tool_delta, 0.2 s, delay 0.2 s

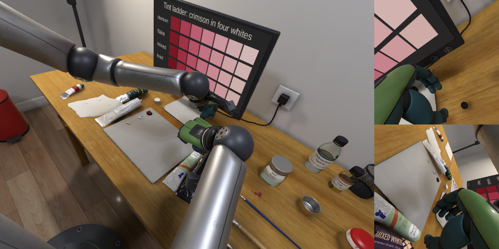R 76 408 348, 23 89 40, -76 -9 64, 43, tips 15 18 124, 21 76 125, 4 76 125, -12 76 122, -28 78 109. L 128 424 491, 2 100 5, -56 5 -83, 36, tips 15 -21 124, 23 -72 125, 6 -73 125, -10 -40 66, -22 -39 60. Camera 520, 9 68 73, 99 -13 0

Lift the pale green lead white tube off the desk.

R506500512500500497500t500500500i500500500m500500500r500500500l501500500 L515502518500501500501t500500500i500500500m500500500r500500500l501500499
